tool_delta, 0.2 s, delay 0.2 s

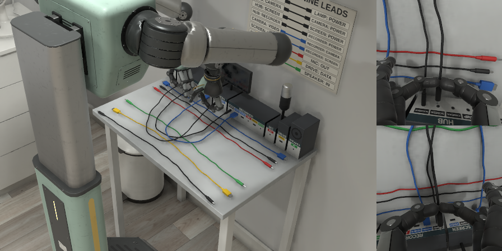R 103 1065 1497, -1 99 15, -66 -12 74, 0, tips 0 -10 129, 23 78 145, 0 7 131, -23 78 145. L -19 1104 1699, -5 98 -16, -66 9 74, 0, tips 0 10 129, 23 -78 145, 0 -7 131, -23 -83 143. Base. Camera 1156, 1 61 79, 100 -2 0

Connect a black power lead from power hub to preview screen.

R481507522500499500500t500512492i500500500m500481487r500500500 L478500515500499500500t500493496i500501501m500513492r500495496 B500500500
